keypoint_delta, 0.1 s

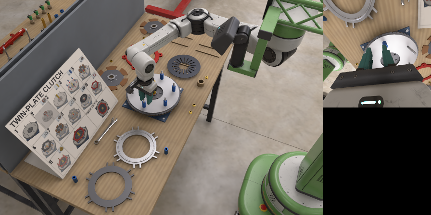R -70 1112 923, 0 100 0, -82 0 58, 30. Base. Camera 1250, 0 79 62, 100 0 0

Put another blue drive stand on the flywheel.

R522513451490501490509501511 B500500500
